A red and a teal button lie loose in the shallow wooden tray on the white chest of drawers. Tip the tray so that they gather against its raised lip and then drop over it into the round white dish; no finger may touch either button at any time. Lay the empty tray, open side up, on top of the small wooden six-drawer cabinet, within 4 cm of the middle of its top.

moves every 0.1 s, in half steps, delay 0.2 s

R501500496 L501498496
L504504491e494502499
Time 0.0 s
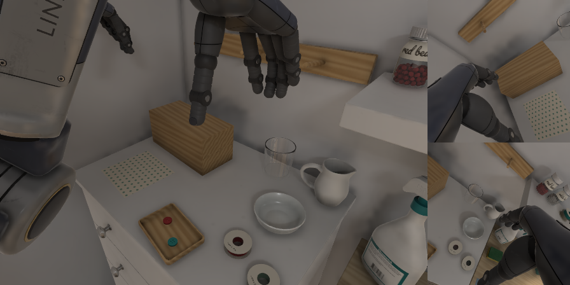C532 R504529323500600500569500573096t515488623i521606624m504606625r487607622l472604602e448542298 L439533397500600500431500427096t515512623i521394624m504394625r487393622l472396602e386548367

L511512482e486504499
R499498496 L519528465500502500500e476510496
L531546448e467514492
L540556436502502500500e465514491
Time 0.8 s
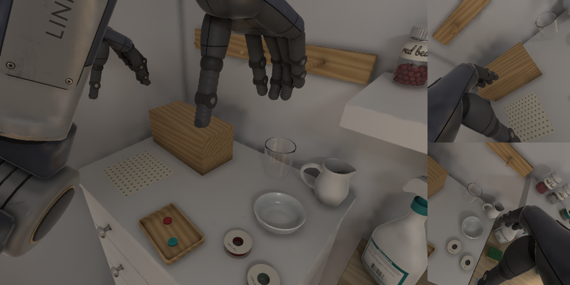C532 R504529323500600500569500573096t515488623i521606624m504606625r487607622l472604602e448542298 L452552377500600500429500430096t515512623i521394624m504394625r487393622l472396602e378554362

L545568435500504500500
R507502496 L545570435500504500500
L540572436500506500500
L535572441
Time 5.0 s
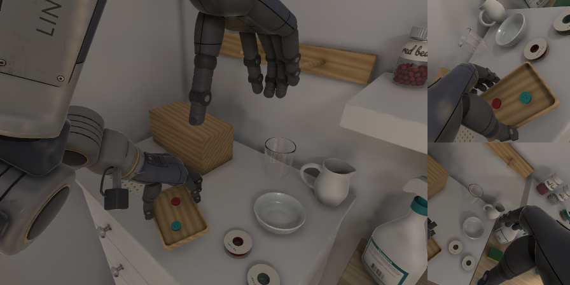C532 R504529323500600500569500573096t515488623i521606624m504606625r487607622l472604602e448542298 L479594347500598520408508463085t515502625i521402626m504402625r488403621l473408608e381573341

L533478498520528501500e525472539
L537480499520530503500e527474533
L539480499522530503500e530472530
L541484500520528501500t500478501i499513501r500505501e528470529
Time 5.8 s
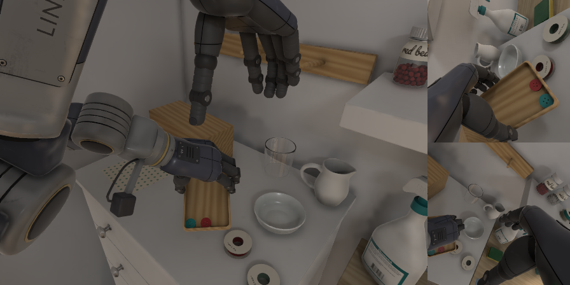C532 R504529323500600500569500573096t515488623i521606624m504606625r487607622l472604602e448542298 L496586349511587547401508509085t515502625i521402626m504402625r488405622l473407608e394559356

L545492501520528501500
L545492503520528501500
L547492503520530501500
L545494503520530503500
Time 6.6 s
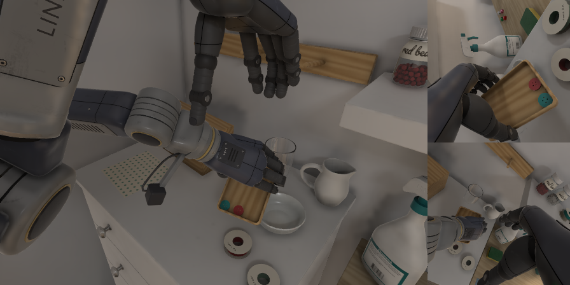C532 R504529323500600500569500573096t515488623i521606624m504606625r487607622l472604602e448542298 L518582352533570563415494552085t515502625i521402626m504402625r488407622l473407608e408545362

L539492501520530503500e531454510
L536492503520528503500e530458505
L534494502520528503500e526460502
L532494504520528501500e527460500
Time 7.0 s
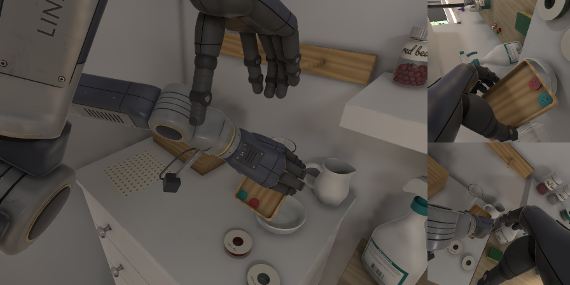C532 R504529323500600500569500573096t515488623i521606624m504606625r487607622l472604602e448542298 L529581353548560564430481569085t515502625i521402626m504402625r487407622l473407608e415536364

L528494503520528501500
L526494502520530503500
L522494501520530503500
L518496502520528503500
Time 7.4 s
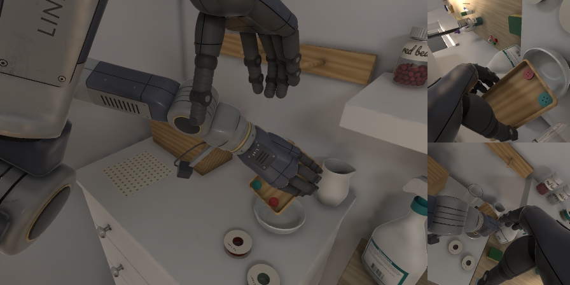C532 R504529323500600500569500573096t515488623i521606624m504606625r487607622l472604602e448542298 L536580354559552561445470578085t515502625i521402626m504402625r487407622l473407608e420527364

L514498501520528503500
L512496501520528501500
L507496498518526500500
L500498498514522501500
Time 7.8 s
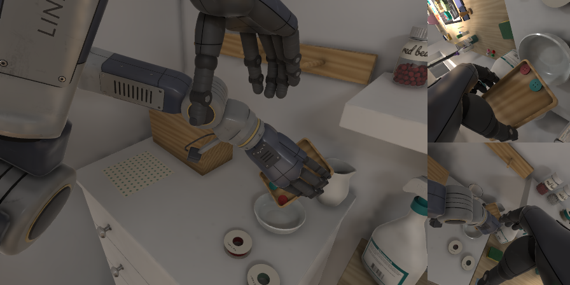C532 R504529323500600500569500573096t515488623i521606624m504606625r487607622l472604602e448542298 L540579355572543554465455583085t515502625i521402626m504402625r487407622l472406608e423523363

L498500500510514502500
L498498500508508502500
hold
hold
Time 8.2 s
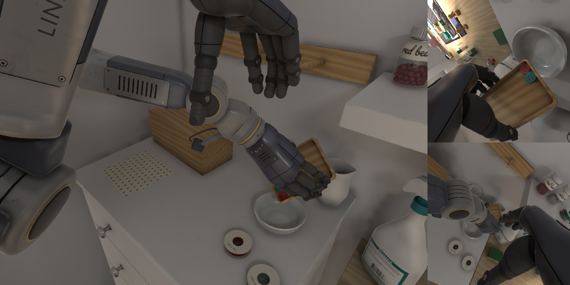C532 R504529323500600500569500573096t515488623i521606624m504606625r487607622l472604602e448542298 L541579355577541549474450582085t515502625i521402626m504402625r487407622l472406607e423524363

hold
hold
hold
L497496495
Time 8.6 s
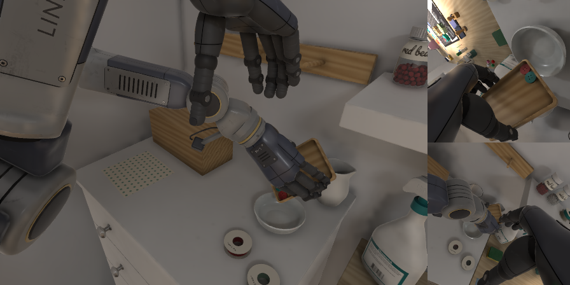C532 R504529323500600500569500573096t515488623i521606624m504606625r487607622l472604602e448542298 L541579355577541549474449582085t515502625i521402626m504402625r487407622l472406607e423524363

hold
hold
hold
L495498495505498497500
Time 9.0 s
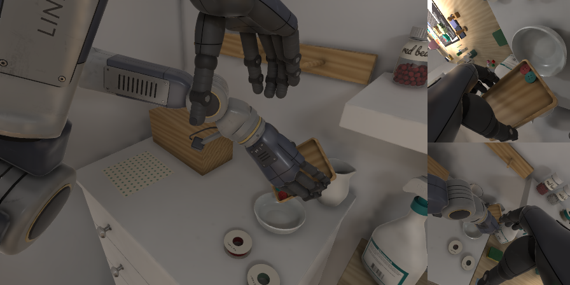C532 R504529323500600500569500573096t515488623i521606624m504606625r487607622l472604602e448542298 L541578354577541549474449582085t515502625i521402626m504402625r487407622l472406607e423524363

L494498492510496494500e503478503
L494500490516492494500e506474499
L493502486520490493500t500479501i500514502m499507500r501500500e507492496
L492504482521490489500e502526492
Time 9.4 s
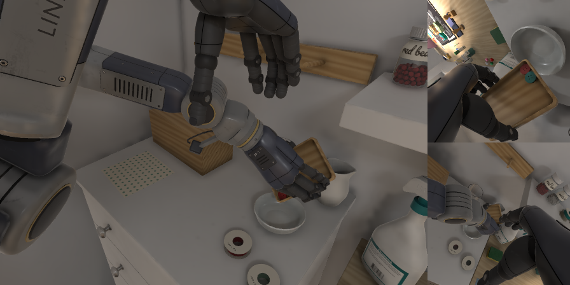C532 R504529323500600500569500573096t515488623i521606624m504606625r487607622l472604602e448542298 L540578354576533556469443576085t515502625i521402626m504402625r487407622l472406607e424520363

L493510486524490487500e495554488
L497512489526488486500e497572479
L497518489529486484500e499578469
L497520487531484483500
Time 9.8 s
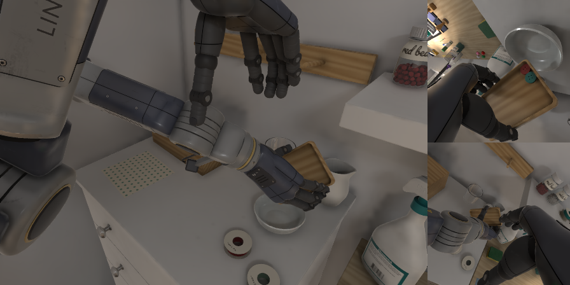C532 R504529323500600500569500573096t515488623i521606624m504606625r487607622l472604602e448542298 L539580352573517566458435564085t515502625i521402626m504402625r488407622l472406607e423530361

L496520484530486485500
L494520482530486487500
L494514482528488486500
L495510480526490488500
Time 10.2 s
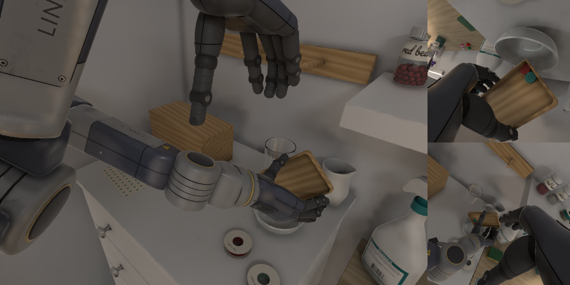C532 R504529323500600500569500573096t515488623i521606624m504606625r487607622l472604602e448542298 L538584349566493575444429542085t515502625i521402626m504402625r488407622l472406607e424544352

L494508482524488487500
L494508484521490489500
L496506484519492490500
L497506487516492492500
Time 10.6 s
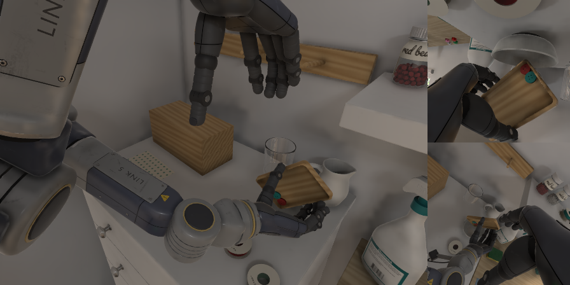C532 R504529323500600500569500573096t515488623i521606624m504606625r487607622l472604602e448542298 L537585346558474577435428525085t515502625i521402626m504402625r488407622l472406607e428550343

L498504491512494495500
L497502495507498498500
hold
hold
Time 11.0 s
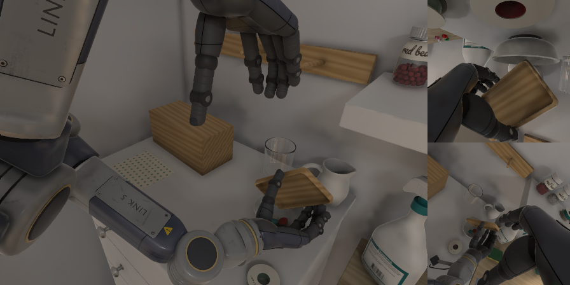C532 R504529323500600500569500573096t515488623i521606624m504606625r487607622l472604602e448542298 L536586344553464576431429515085t515502625i521402626m504402625r488407622l472406607e430551338

hold
hold
hold
L500498500
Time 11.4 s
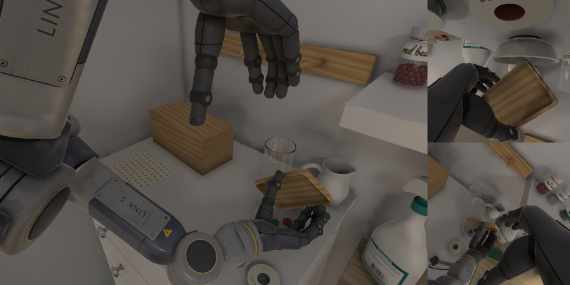C532 R504529323500600500569500573096t515488623i521606624m504606625r487607622l472604602e448542298 L536586344554464577431429515085t515502625i521402626m504402625r488407622l472406607e430551338

hold
L498498500
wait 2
L498494500497498497500
L496488501489498493500
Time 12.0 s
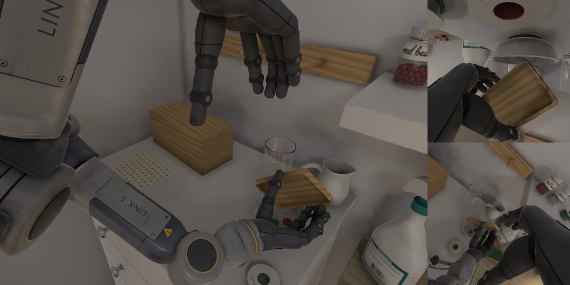C532 R504529323500600500569500573096t515488623i521606624m504606625r487607622l472604602e448542298 L536586344554464577431429515085t515502625i521402626m504402625r488407622l472406607e430551338

L493478502480496489500t501479501m500507500r500501500
L492468508474494488500
L488462516470494487500
L483460520466492486500r500499500
